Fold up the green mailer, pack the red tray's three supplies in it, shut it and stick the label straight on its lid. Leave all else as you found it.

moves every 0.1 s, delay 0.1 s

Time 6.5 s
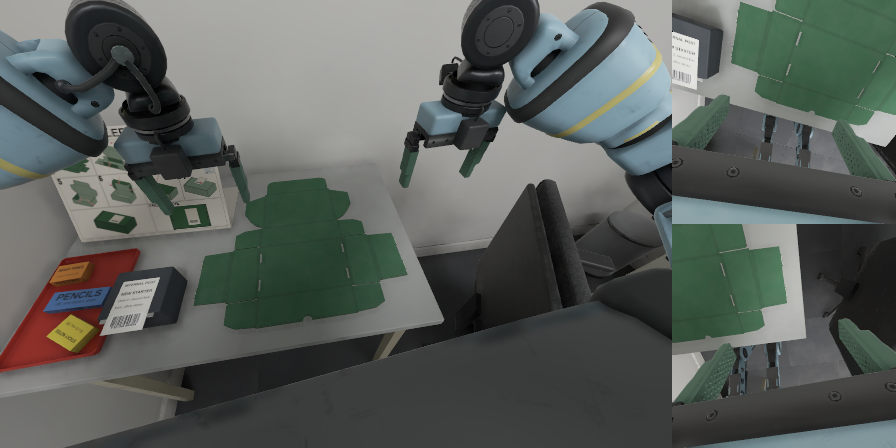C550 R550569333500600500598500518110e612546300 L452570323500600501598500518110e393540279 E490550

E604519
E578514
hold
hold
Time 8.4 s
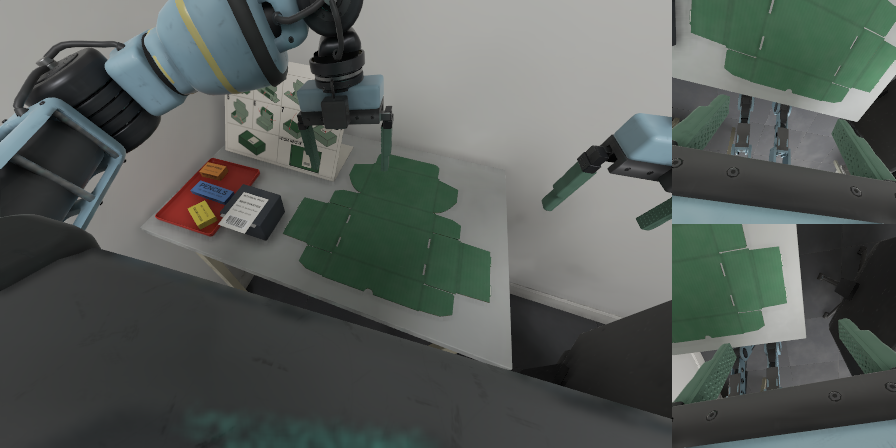C555 R590567300500600500596500473110e632544243 L506570328516597483596481479110e425540322 E516555

L520497478484494488500e497507499
L522494477482493488500e497508499
L523491477479492487500e497509500
L524485478478490487500e496509499
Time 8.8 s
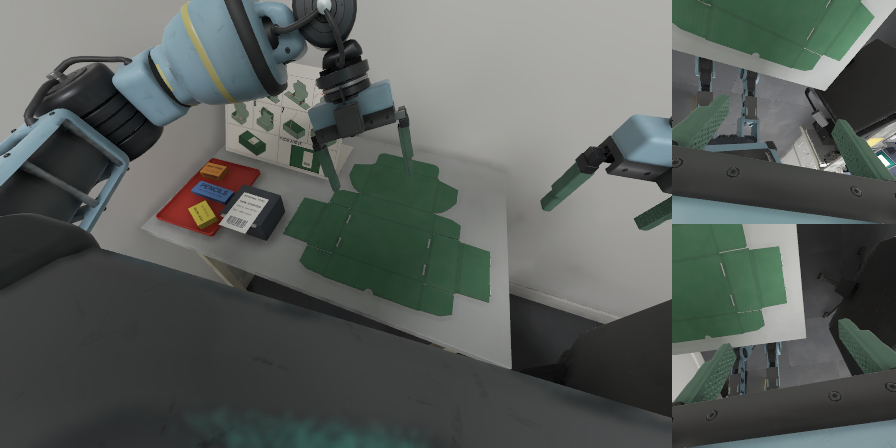C555 R590568301500600500596500473110e632544243 L515569318535586463592461495110e424544322 E516555

L525482480476489487500e496511499
L525476483473487487500e496510499
L524473488470486488500e495512498
L523468494469485488500e494512498
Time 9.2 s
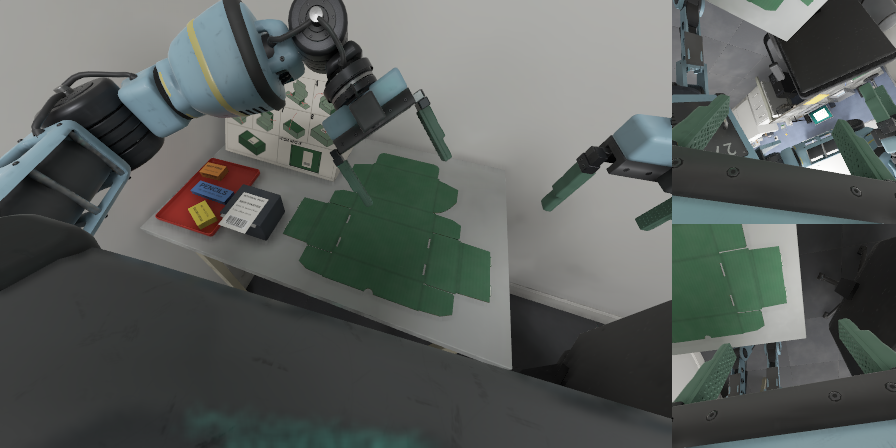C555 R590568301500600500596500473110e632544243 L527558310561554441579448534110e422549322 E516555

L521466501467483489500e494513497
L519466509465482491500e494514497
L518464519463481491500e494512497
L515469528460481493500e494514497
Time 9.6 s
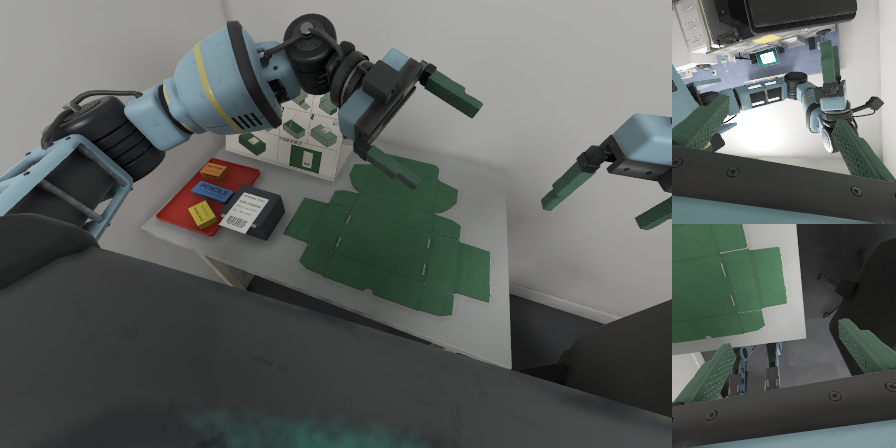C555 R590568301500600500596500473110e632544243 L535545312579517441560463571110e420553321 E516555

L512471534459481495500e494512497
L510475537458482497500e497508498
L510481539456485500500e498505498
L509487540454486501500e499502499
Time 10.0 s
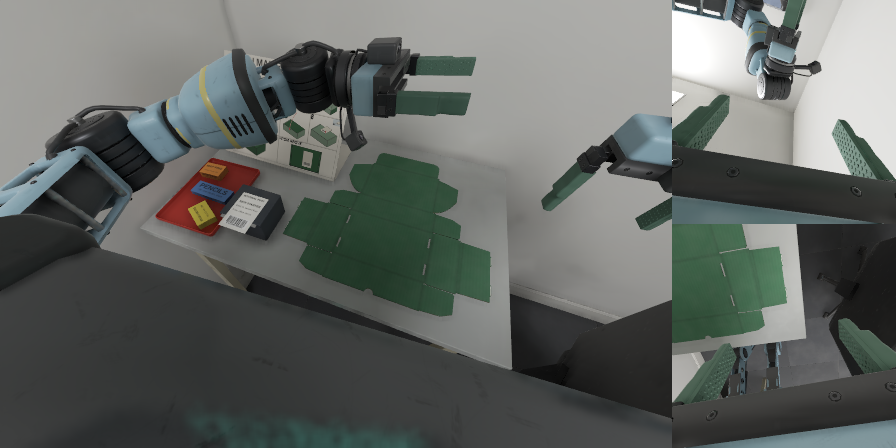C555 R590567301500600500596500473110e632544243 L540533327592482466536514592110e418557320 E516555

L507495541453487502500e497502499
L505505542453488504500e498502500
L504514541453488505500e499501500
L502524538452488506500
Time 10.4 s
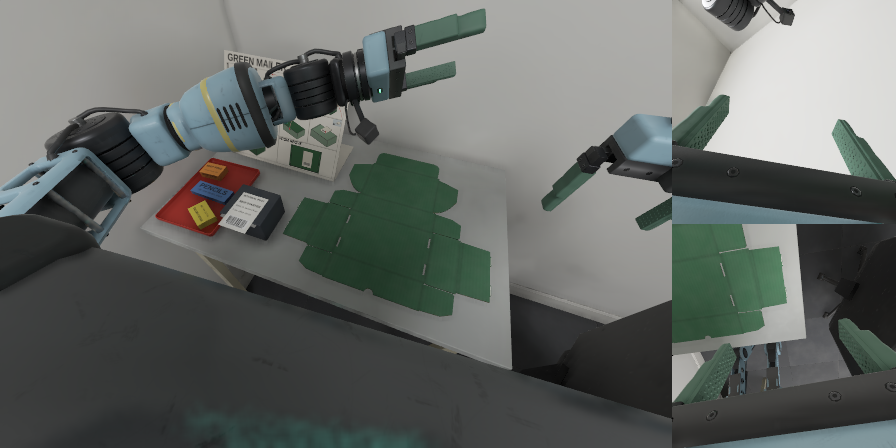C555 R590567300500600500596500473110e632544243 L543532345597475501519574565110e418557319 E516555

L500533534452488507500
L498541528452488508500
L496548520452489509500e499501499
L493554514452488510500e500502499
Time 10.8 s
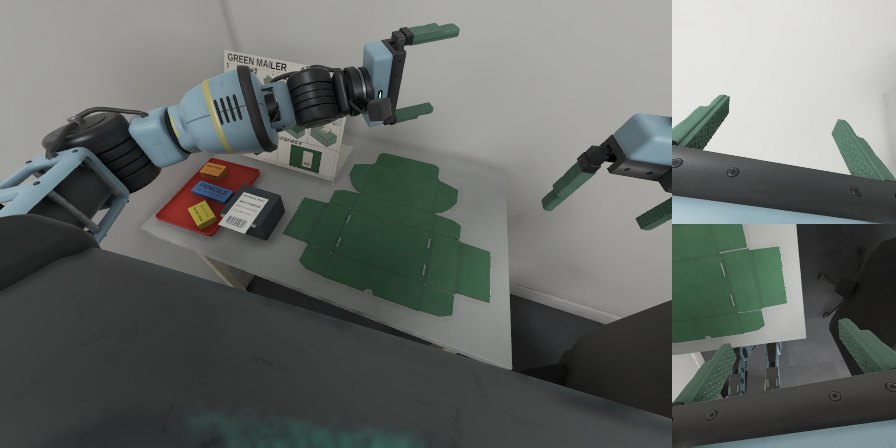C555 R590567301500600500596500473110e632544243 L543547359595498530503600499110e417557319 E516555

L490560511451486511500e502501500
L487560511452483511500e504499502
L484554511456480510500e506497502
L481548510461478510500e507497502
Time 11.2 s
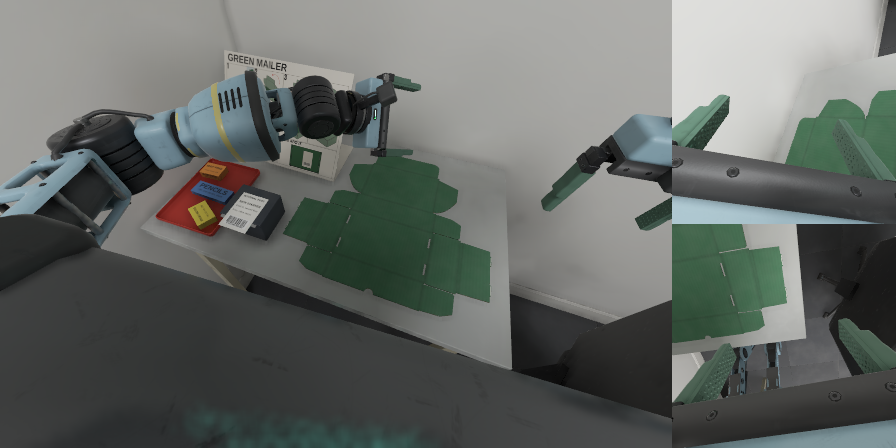C555 R590568300500600500596500473110e632544243 L538573364585537538498574433110e418558319 E516555

L479543507465477510500e507496502
L477542503468476510500e507498502
L476536501470476509500e506497502
L474534498472475509500e506497502
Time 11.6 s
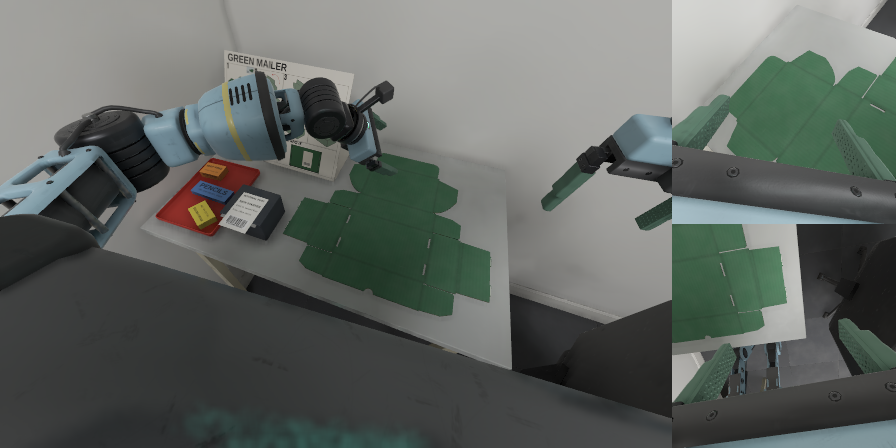C555 R590568301500600500596500473110e632544243 L529591366564568537520532407110e421557320 E516555

L474530495475475510500e506497501
L475525493478476510500e506497501
L475522492480477510500e506498501
L476520491482478510500e505499501
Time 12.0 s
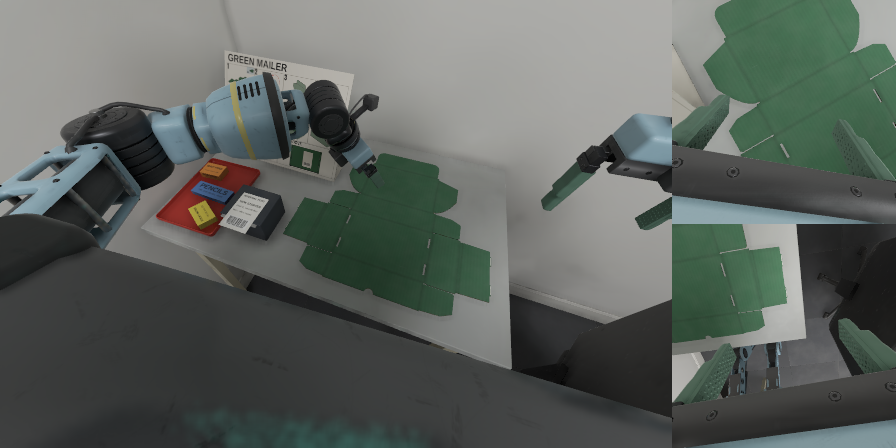C555 R590568301500600500596500473110e632544243 L516605364538589526555501416110e423556321 E516555

L477515491484479509500e505496502
L478513491486480509500e504498501
L480510491488482509500e505499501
L482508490489484509500
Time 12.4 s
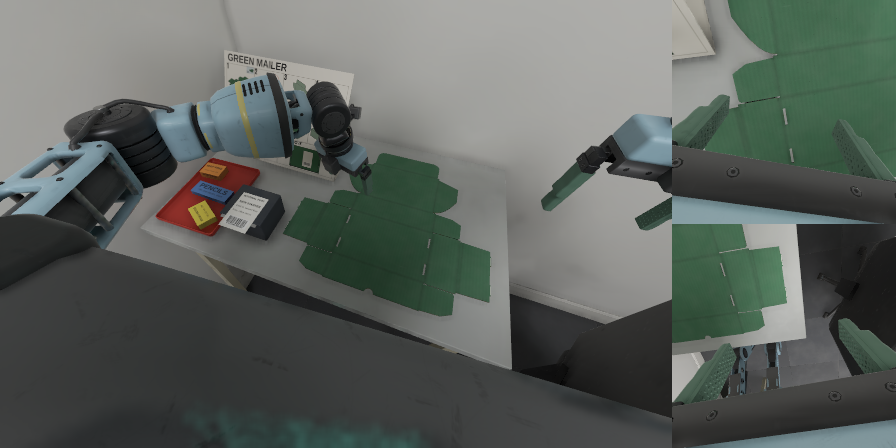C555 R590568301500600500596500473110e632544243 L508610360522596516576494435110e425555321 E516555

L483506491491485509500
L485504492492487508500
L487503493494489506500
L490503494495490505500
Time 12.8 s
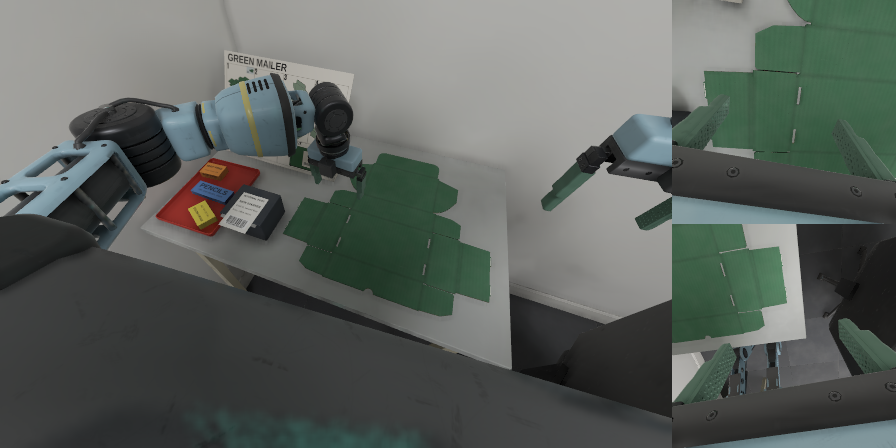C555 R590568301500600500596500473110e632544243 L500613356507600505589496455110e426555321 E516555

L491502495496492505500
L494501496497494504500
L496500498498496503500
L498500499
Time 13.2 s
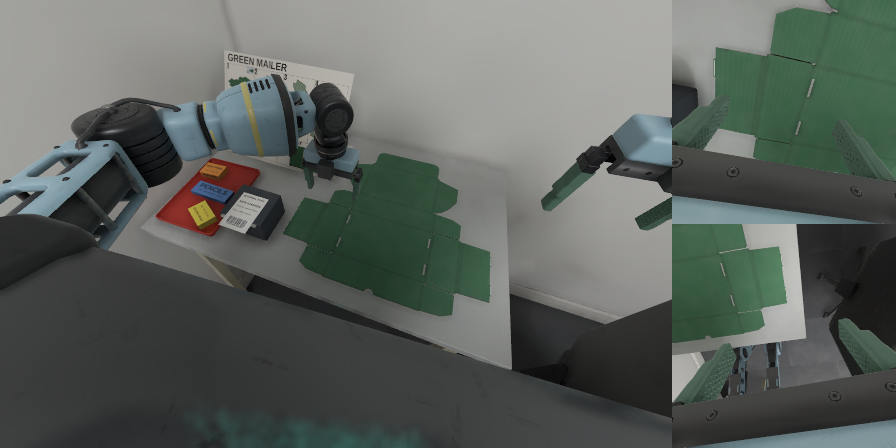C555 R590568301500600500596500473110e632544243 L497614354500600500594500465110e427555322 E516555

hold
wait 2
R499501501
R494503503500497500500
R485508506501493500500e496499508
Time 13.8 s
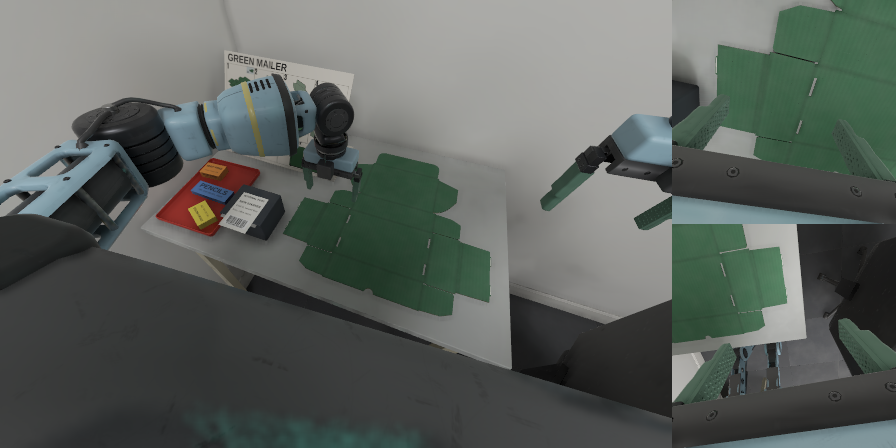C555 R589568301500600500597500474110e631544244 L497614354500600500594500465110e427555322 E516555

R474514510501488500500e493498513
R464518513501484500500e489498519
R456522513502480501500e485497523
R449528511502476501500e482497526
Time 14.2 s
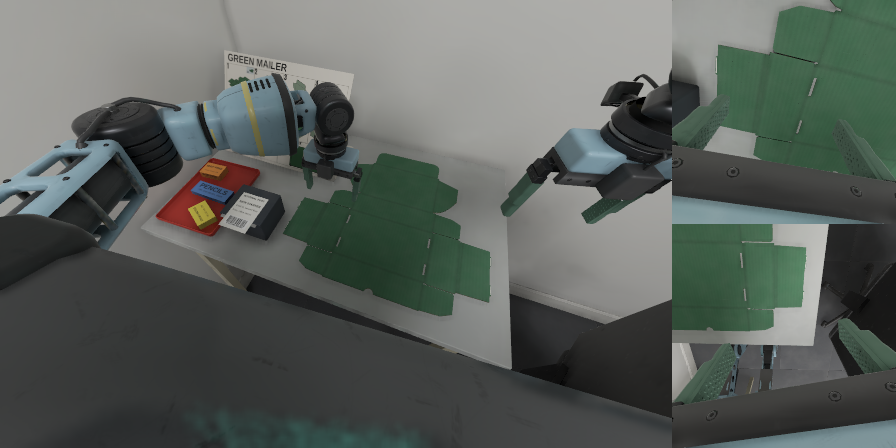C555 R577574305500600501600500493110e628543249 L497613354500600500594500465110e427555322 E516555

R444532508502473500500e479496528
R441535503502471500500e476495529 L500500500
R441537497502469500500e473493529
R443540491501468500500e471493528
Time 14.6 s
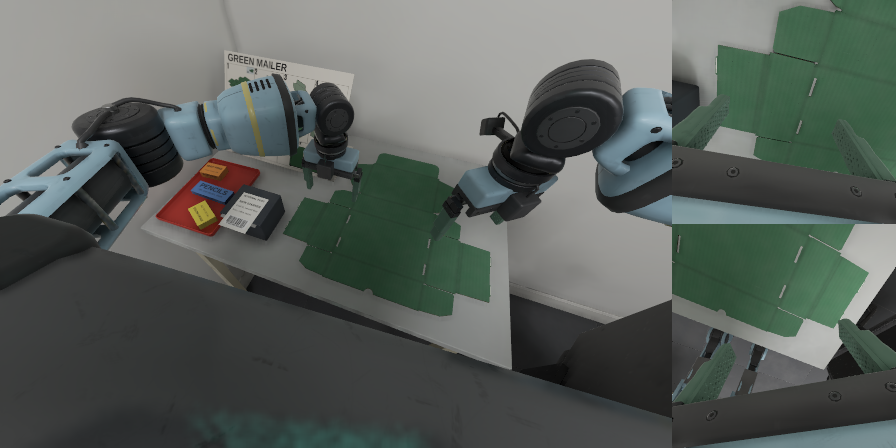C555 R553589308499600503594500534110e619542261 L497614354500600500594500465110e427555321 E516555

R448540486500469500500e470492526
R455539481500470500500e470491523
R463538478500471499500e471492520
R471534478500474499500e473492517
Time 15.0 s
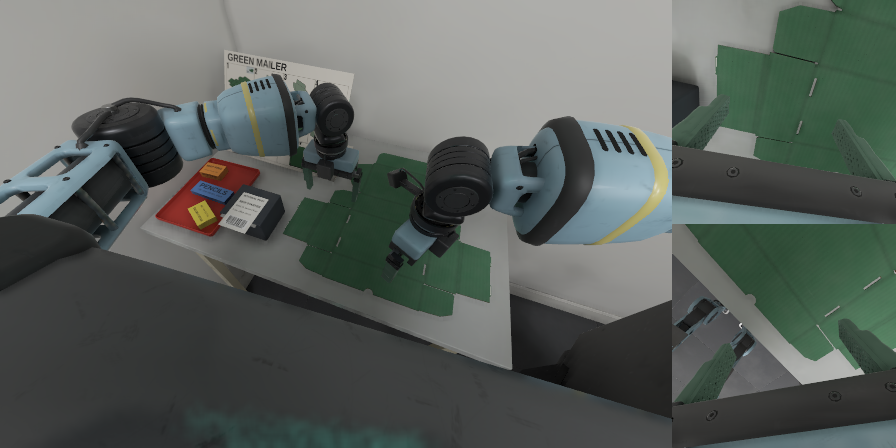C555 R532606301499600503569499573110e606538273 L497614354500600500594500465110e427555321 E516555

R479530479499477499500e477493513
R485525480498481500500e480494510
R490519485499486500500e485494507
R494514489499490499500e488497506
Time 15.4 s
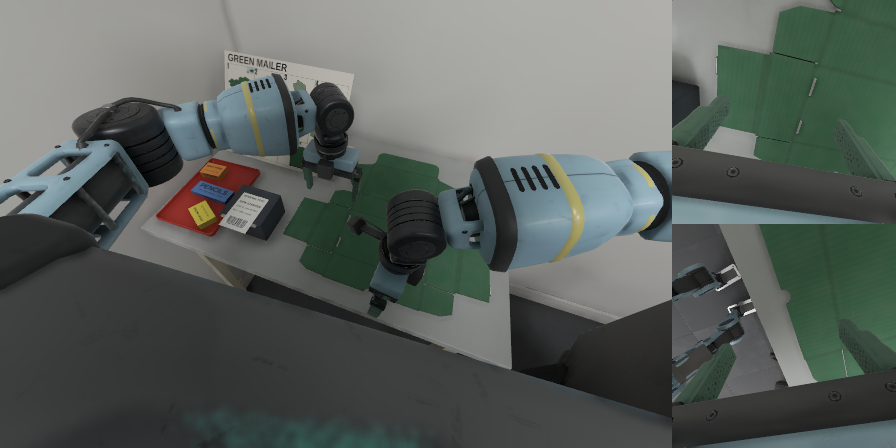C555 R523620292500600501540500592110e593535280 L497614354500600500594500465110e427555322 E516555

R497507493499494499500e494498503
Re498499501
hold
hold
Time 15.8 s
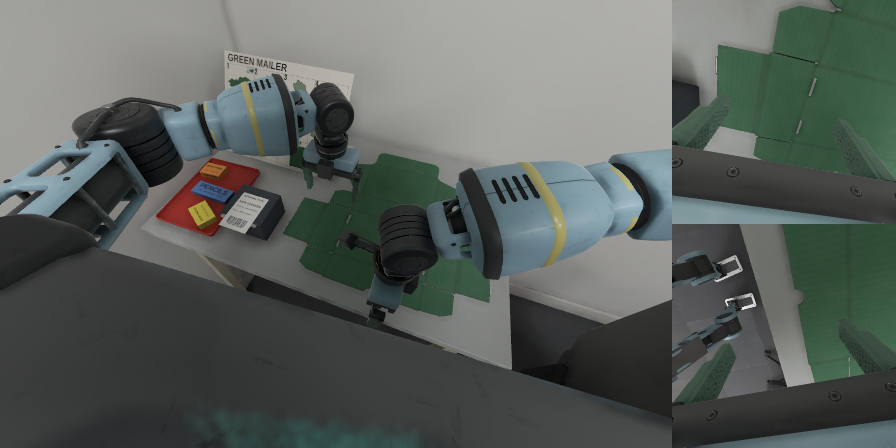C555 R522622290500600500535500594110e591534281 L497614354500600500594500465110e427555322 E516555

R500505500500500500460 L513512495500500500490
R500511500500500501460 L526524490
R500514500500500501460 L533530486e530514499
R501512500500500500460 L530527488500500500500e528511498
